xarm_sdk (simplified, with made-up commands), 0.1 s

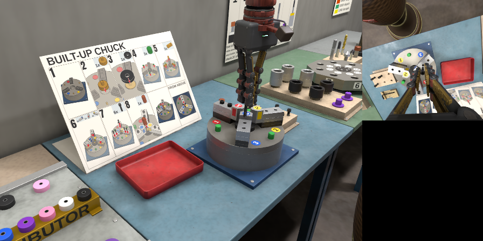R 411 270 204, 0 -1 -100, 0 100 -1, 11. Camera -93 780 507, 75 -47 -47, -53 -85 1
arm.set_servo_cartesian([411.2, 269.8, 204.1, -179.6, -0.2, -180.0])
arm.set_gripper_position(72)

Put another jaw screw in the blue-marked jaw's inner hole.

arm.set_servo_cartesian([410.6, 271.9, 196.3, -179.9, -0.5, -179.5])
arm.set_gripper_position(0)
